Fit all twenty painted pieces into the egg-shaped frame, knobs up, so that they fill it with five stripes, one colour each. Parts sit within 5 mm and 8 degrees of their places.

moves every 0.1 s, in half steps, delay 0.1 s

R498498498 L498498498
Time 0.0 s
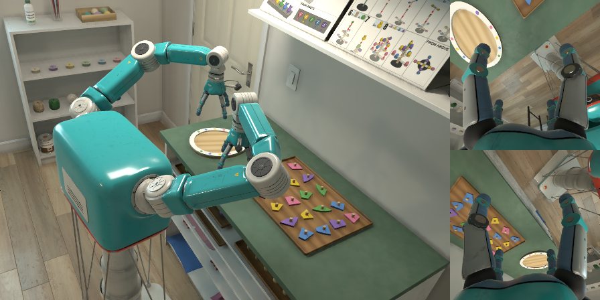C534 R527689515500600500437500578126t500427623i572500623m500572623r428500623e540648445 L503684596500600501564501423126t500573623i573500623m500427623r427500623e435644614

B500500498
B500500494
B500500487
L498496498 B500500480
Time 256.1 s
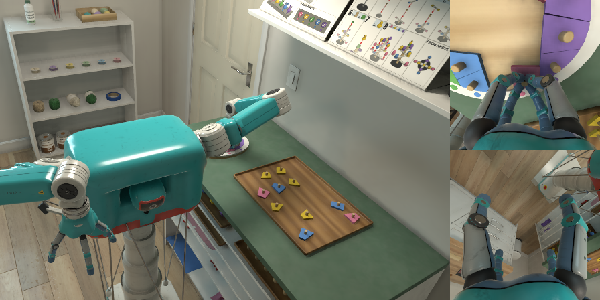C534 R429688411500600500587500549126t500427623i572500623m500572623r428500623e358648410 L528760641500600500562500578006t500509623i510500623m500489623r490500622e564670590

Lt500493497i490500495m500510495r508500496
Lt500499500i499500500m500501500r501500500
Lt500502500i501500500m500499500r499500500
Lt500503500i503500500m500497500r497500500
Lt500504499i503500499m500496499r496500499
Li503500499
Lr499500500
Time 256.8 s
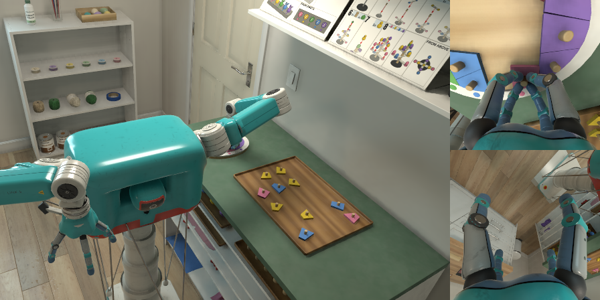C534 R429688411500600500587500549126t500427623i572500623m500572623r428500623e358648410 L528760641500600500562500578014t500513623i514500623m500486623r487500622e564670590

hold
L500490500t500503500i503500500m500498500r498500501
L505474495500498500500
L517462485500496500500r497500500
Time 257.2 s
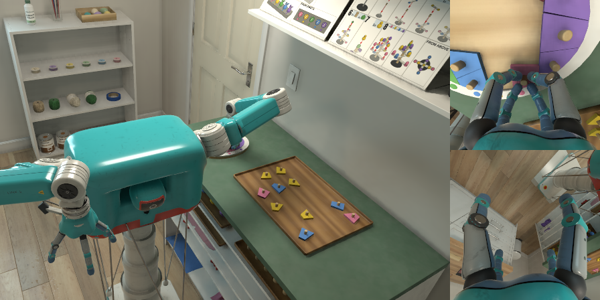C534 R429688411500600500587500549126t500427623i572500623m500572623r428500623e358648410 L528760641500600500562500578017t500515623i515500623m500484623r486500623e565670590

L535456471500494500500r498500500
L555458455500490500500
L574468440500484500500
L588480427500480500500
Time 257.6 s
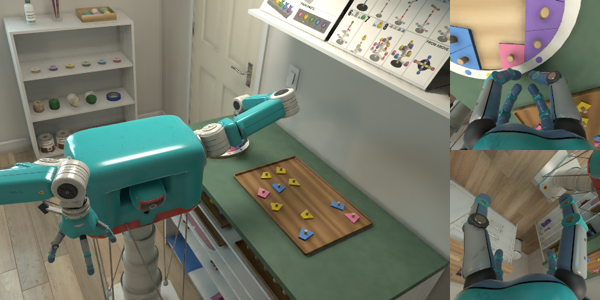C534 R429688411500600500587500549126t500427623i572500623m500572623r428500623e358648410 L537750633500600500557500582021t500517623i517500623m500483623r483500623e570665580

L595490419498476500500
L599496417498472500500
L601498418500470498500
L601498418500468498500e511484406
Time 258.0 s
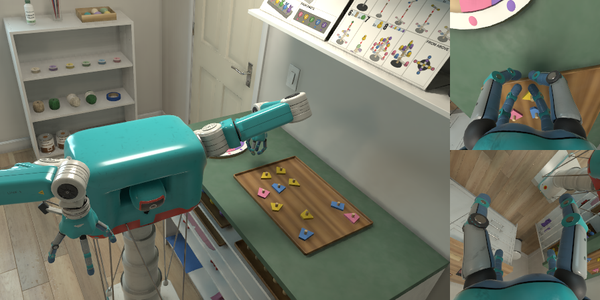C534 R429688411500600500587500549126t500427623i572500623m500572623r428500623e358648410 L558749616500600500541500591021t500517623i517500623m500483623r483500623e577658560

L599500417500468500500e507492407
L599500419500468500500e502498414
L601498418498466498500
L601498416498464498500
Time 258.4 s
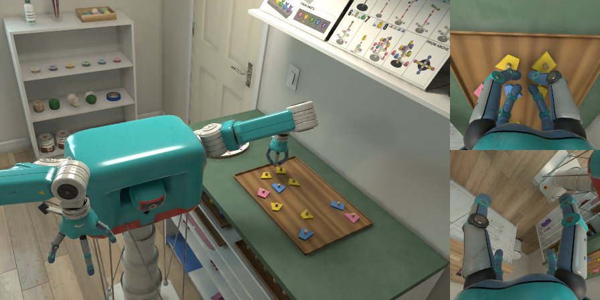C534 R429689411500600500587500549126t500427623i572500623m500572623r428500623e358648410 L580749598500600500518500598021t500517623i517500623m500483623r483500623e578655540

L601498416500464498500
L601498418500464500500
L601498418500464500500
L599500419500466498500
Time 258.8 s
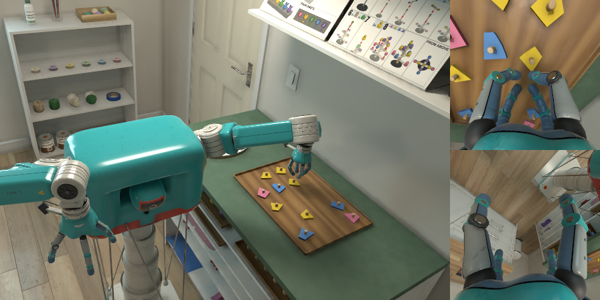C534 R429688411500600500587500549126t500427623i572500623m500572623r428500623e358648410 L599749582500600500496500600021t500517623i517500623m500483623r483500623e578658524

L599498417498468498500
L601498416498468498500
L601498418500468498500
L601500418500470498500
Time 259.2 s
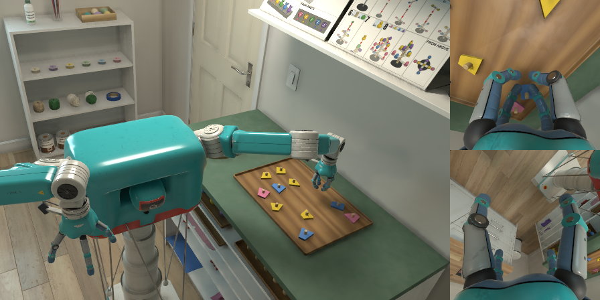C534 R429688411500600500587500549126t500427623i572500623m500572623r428500623e358648410 L624749562500600500469500595021t500517623i517500623m500483623r483500623e578667514

L599502419498474498500
L592508424498478498500
L578512437498482498500
Re502500500 L560518452498486498500e516564530
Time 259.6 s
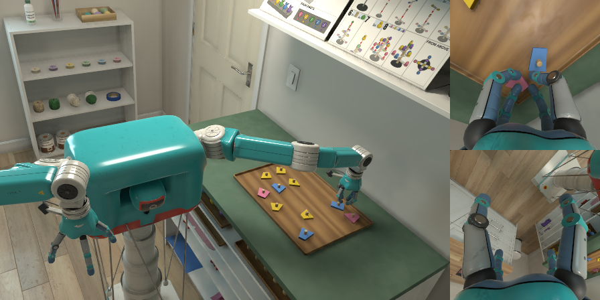C534 R429689411500600500587500549126t500427623i572500623m500572623r428500623e358648410 L642750547499600500454500589021t500517623i517500623m500483623r483500623e580678514

L543520468500492498500e511564526
L525522479500496498500
L512514490
L506506497
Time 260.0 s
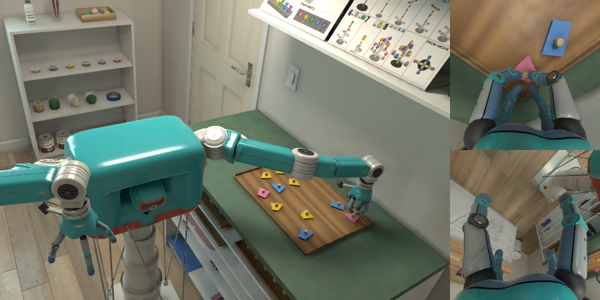C534 R429689411500600500587500549126t500427623i572500623m500572623r428500623e358649410 L652754539500600501448499585021t500517623i517500623m500483623r483500623e583690520

L500502502
L500500502
hold
hold
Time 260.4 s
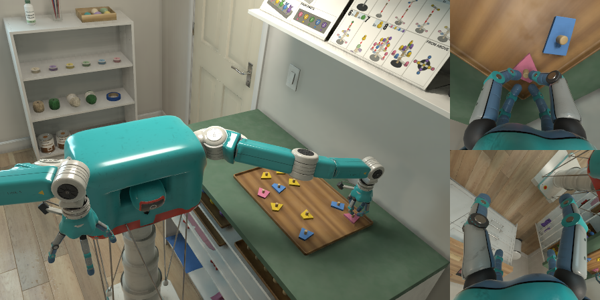C534 R429688411500600500587500549126t500427623i572500623m500572623r428500623e358648410 L653756539500600500448500585021t500517623i517500623m500483623r483500623e583691521

L498498502
hold
L498500502
L495506505
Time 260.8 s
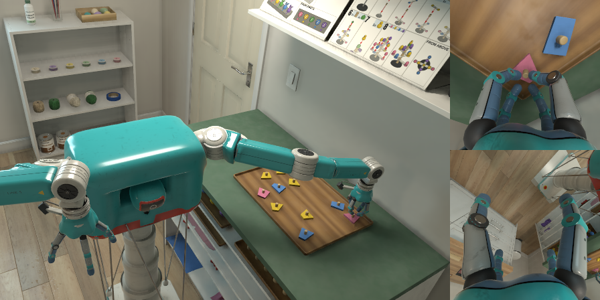C534 R429688411500600500587500549126t500427623i572500623m500572623r428500623e358648410 L653756539500600500448500585021t500517623i517500623m500483623r483500623e583691521

L493514505
L496520503
L498518502t500495500i495500500m500505500r504500500
L500510502
